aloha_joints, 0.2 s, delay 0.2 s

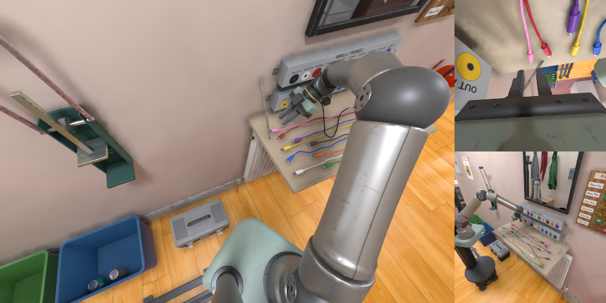R joints -22 40 -3 82 32 79 -133, 507 285 951, -43 37 -82, -64 -76 0, 21. Torso joints 480. Camera -12 190 1476, 42 31 -85, 59 -81 0
[-0.384, 0.706, -0.060, 1.431, 0.565, 1.384, -2.327, 0.19, 0.480]

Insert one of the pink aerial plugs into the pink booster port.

[-0.396, 0.721, -0.045, 1.480, 0.570, 1.320, -2.346, 0.19, 0.480]
